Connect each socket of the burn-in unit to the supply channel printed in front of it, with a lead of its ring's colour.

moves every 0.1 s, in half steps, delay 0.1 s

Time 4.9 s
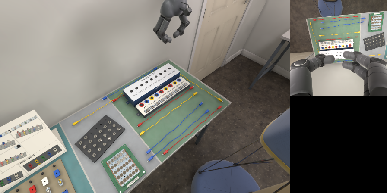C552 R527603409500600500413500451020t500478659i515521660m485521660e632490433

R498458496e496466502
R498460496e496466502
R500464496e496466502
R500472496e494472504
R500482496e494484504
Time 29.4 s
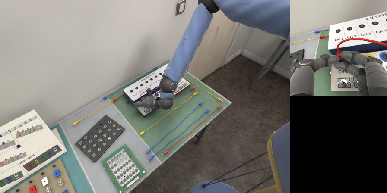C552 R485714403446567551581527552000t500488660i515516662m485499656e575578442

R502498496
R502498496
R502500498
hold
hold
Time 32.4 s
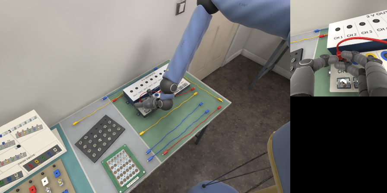C552 R485716403446567551581527552000t500488660i515515662m485499656e574579441

hold
R502498496
R502498496
R502498498
hold
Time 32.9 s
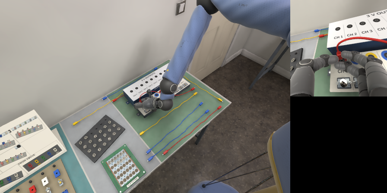C552 R485717403446567551581527552000t500488660i515515662m485499656e573579441

R502498498
hold
R500498498
R500500498
hold
R502498498
hold
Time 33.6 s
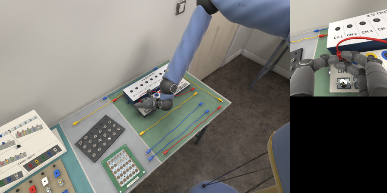C552 R485717403446567551581527552000t500488660i515515662m485499656e573579441

hold
R502498498
R504498498
R504496498
R504498498
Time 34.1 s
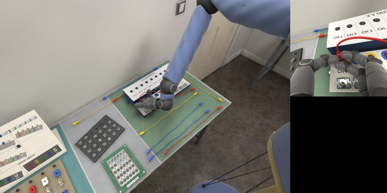C552 R486717403446567551581527552000t500488660i515515662m485499656e573579441

R504498498
R504498496
R504498496
R504498496
R504498494500500498500
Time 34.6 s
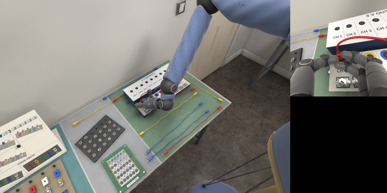C552 R486717403446567551581527552000t500488660i515515662m485499656e573579441

R506498494500500494500
R506496494500500492500
R506496492498500492500
R504498492498500492500
R504498494498500492500
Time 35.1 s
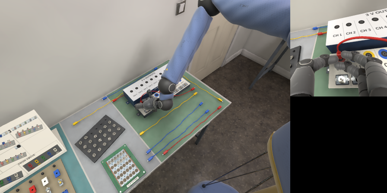C552 R487717402449570550583523552000t500488660i515515662m485499656e576582442

R504498494498502494500
R504498496500502496500
hold
hold
hold
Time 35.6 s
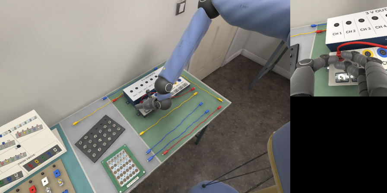C552 R488717401452572550584520551000t500488660i515515662m485499656e576584441

R502500498
R502502498
R502504498
R502504498
hold
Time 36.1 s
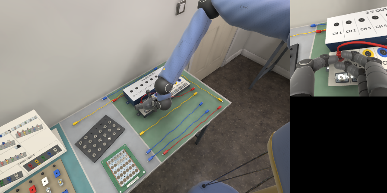C552 R488718401453572550584520551000t500488660i515515662m485499656e575584441

hold
R502504498
R502508498
R502510498
hold
R500506498494500496500t500522484i500474484
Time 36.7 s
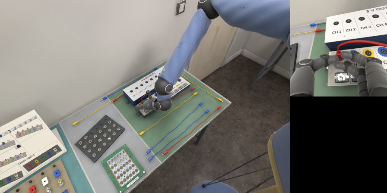C552 R488719401453572550584520551000t500488660i515515662m485498656e575585441

R500508500488500490500
R502508500488500488500
R502506498488500488500
R502504498492500492500
hold
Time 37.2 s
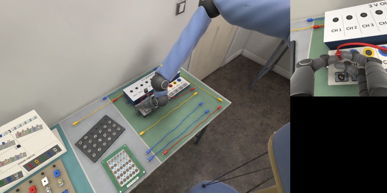C552 R488720401459580543585517550000t500488660i515515662m485498656e576583442

hold
R504500498t500517489i500480489m500494496
R504498498t500506497i500493497m500498499
R502496498t500499500i500501500m500501500
Rt500498500i500502500m500502500
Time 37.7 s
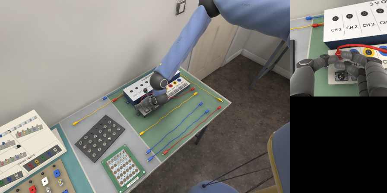C552 R488719401460581542585517549000t500488661i515515662m485499656e576583442

R502494498t500496499i500504500m500504499
Rt500495500i500505500m500505500
Rt500490499i500511499m500519502
R504492496t500485499i500516499m500522503
R514472490i500511499m500523503
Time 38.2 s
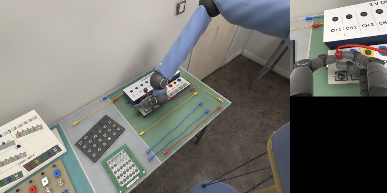C552 R488719401460581542585517549009t500481660i515520661m485506657e577582442

R528452487500500498500i500504499
R556446500498496490500
R586452515493490480500
R607464535489484472500
R615476547487480468500
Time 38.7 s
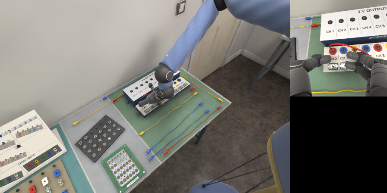C552 R500709401464585538584512552038t500469659i515530660m485528660e588576446

R618484553485478468500
R618490555483478470500e631456516
R618492557483480472500
R616496557483480472500
R618498557483478472500
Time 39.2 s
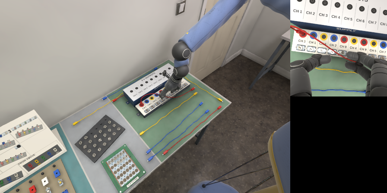C552 R532706415483596521574498568038t500469659i515530660m485529660e622565452

R616500557481478475500
R616504559479478475500
R614510557479478475500
R606520555479478475500
R591530547479480479500
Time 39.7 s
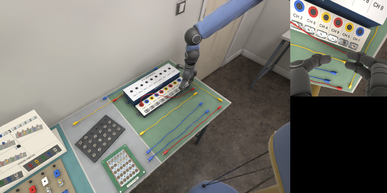C552 R565707431504600501557496582038t500469659i515530660m485529660e648560450

R565546532486486486500
R539556517
R516552508500498498500t500500499
R506538500
R502518498
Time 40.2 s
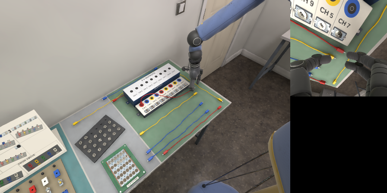C552 R580720439515598491547500588038t500469659i515530660m485529660e646561451

hold
hold
hold
R500500498
R500504500500496500500
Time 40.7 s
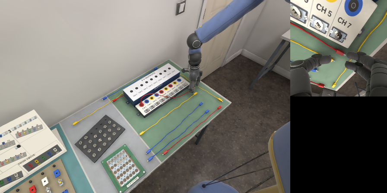C552 R580723439515598492547500588038t500469658i515530660m485529660e645562451

R500506500
R500506500502496500500
R500506502502496500500
R502506502500496500500
R502506500
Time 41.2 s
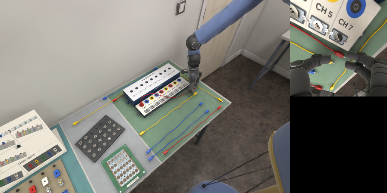C552 R580725440516598493544500590038t500469658i515530660m485529660e643562451

R502506498
R502506496
R502504498
R500504498
R500506498
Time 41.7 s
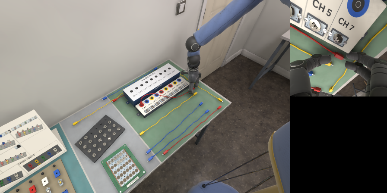C552 R580728440516598493543500590038t500469658i515530660m485529660e641563451

R500506498
R502506498
R502506498
R502496498
hold
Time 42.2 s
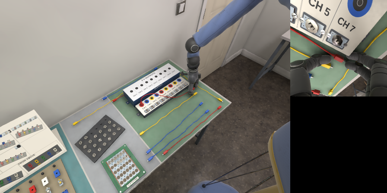C552 R580730440516598493543500590037t500469658i515529659m485529660e640564451

Ri500500501
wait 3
Rt500501500i500499500
Rt500505500i500495500m500495500
hold
Ri500495500
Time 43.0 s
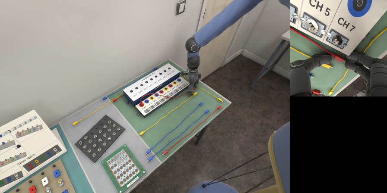C552 R580730440516598493543500590033t500472658i515527660m485527660e640564451

Rt500503500i500495500m500495500
Rt500497500i500495500m500501500
Ri500495500m500501500
Ri500495500
Ri500495500
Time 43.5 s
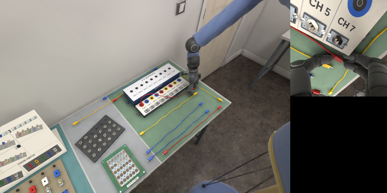C552 R580730440516598493543500590029t500471658i515520660m485525660e640564451

Ri500495500
Ri500495500
Ri500495500
Ri500495500
Ri500495500
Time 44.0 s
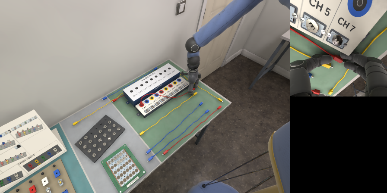C552 R580730440516598493543500590026t500470658i515513660m485526660e640564451

Ri500495500
Rt500507499i500497499m500496499
Rt500516495i500492495m500489496
Rt500508500i500498500m500495500
Rt500501500i500499500m500499499
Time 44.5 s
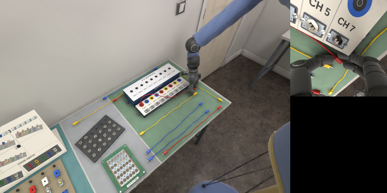C552 R580730440516598493543500590013t500478657i515505658m485522659e640564451

Rm500498499
Rt500503499i500498500m500496499
hold
Ri500498500m500497500
Rt500504499i500498499m500496499
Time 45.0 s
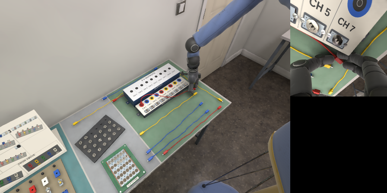C552 R580730440516598493543500590014t500477658i515505659m485522659e640564451

Rt500505499i500497499m500495499
hold
Rt500506498i500496498m500494499
hold
hold
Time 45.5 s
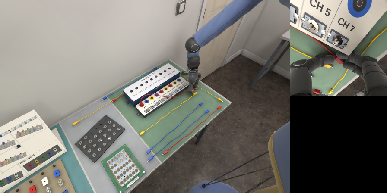C552 R580730440516598493543500590013t500478658i515504659m485522660e640564451

Re500508498
hold
hold
hold
hold
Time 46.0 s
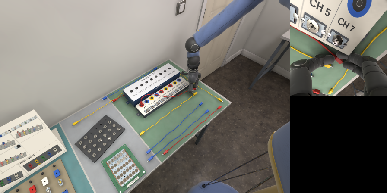C552 R580730440516598493543500590012t500478658i515504659m485522660e640565451

hold
Re498506498
hold
Re498506498
hold
Re498506498
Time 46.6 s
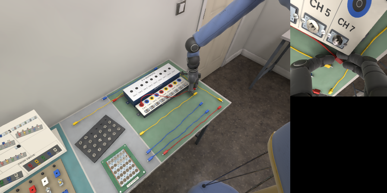C552 R580730440516598493543500590012t500478658i515504659m485522660e641565451

hold
Re498510500
hold
Re498510500
hold
